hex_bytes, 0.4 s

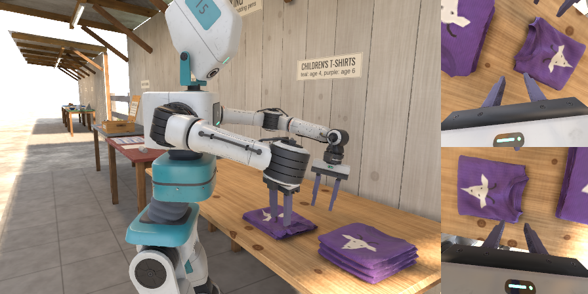R 205 420 975, 6 98 16, 52 11 -85, 54. L 382 414 1080, -16 99 0, -89 -15 43, 52. Base. Camera 506, 0 18 98, 100 0 0

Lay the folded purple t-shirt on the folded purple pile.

80A7DC86A83880680894583986289A7A87D0B4097F800800800
